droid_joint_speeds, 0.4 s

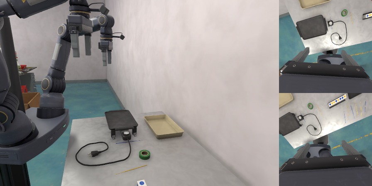R joints -24 14 3 59 -21 115 20, 405 -185 549, 0 0 -100, 0 -100 0, 110. L joints -23 14 4 73 -19 101 24, 417 158 480, 0 0 -100, 0 -100 0, 110. Torso joints 573. Base. Camera 636 -807 581, -3 96 -27, 100 4 3

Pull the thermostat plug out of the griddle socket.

[-0.01, -0.01, 0.00, 0.01, 0.00, 0.00, 0.01, 0.00, 0.00, -0.01, 0.00, 0.01, 0.00, 0.00, 0.00, 0.00, 0.000, 0.200, -0.174, -0.060]
